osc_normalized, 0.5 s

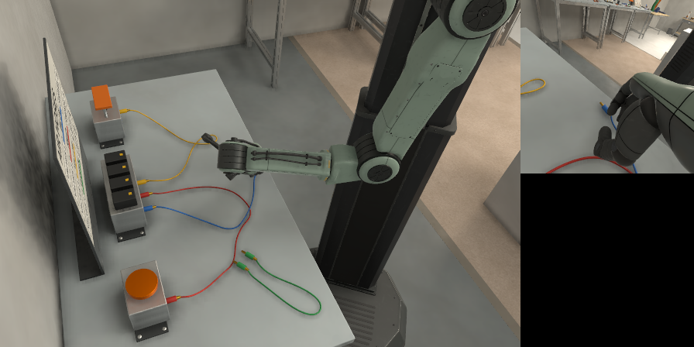R 44 -413 60, -16 -30 -94, -87 50 -1, 13, tips 22 34 129, 23 79 130, 8 53 89, -14 48 80. Base. Camera 889 -169 1013, -66 -14 -74, -27 96 5

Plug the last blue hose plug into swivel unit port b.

[-0.265, 0.253, -0.111, -0.002, 0.006, -0.350, 0.77, 0.000, 0.000, 0.000, 0.000, 0.000, 0.000, 0.000, 0.000, 0.000, 0.000, 0.000, 0.000, 0.000, 0.000, 0.000]
